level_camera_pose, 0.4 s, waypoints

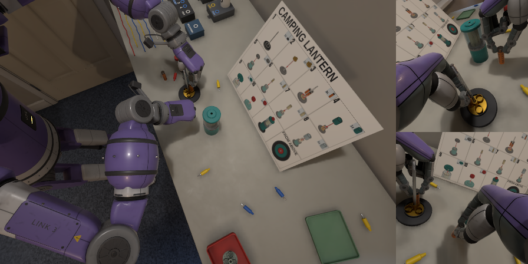R -92 598 268, -3 98 20, 98 -1 20, 1, tips 15 36 124, 16 59 125, 7 44 64, -10 42 57. L -76 610 398, -10 98 -19, -83 2 55, 2, tips 15 -35 124, 16 -59 125, 7 -45 62, -11 -43 56. Base. Camera 681, -7 94 32, 100 8 0
R477649317497598520598499520001t500500500i500500500m500500500r500500500 L481652350490598481417502555002t500500500i500500500m500500500r500500500 B500500500

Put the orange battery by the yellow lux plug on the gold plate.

Rt501511497i502488496m500501499r500501499 L481654350490598481417502555000t501494498i501506498
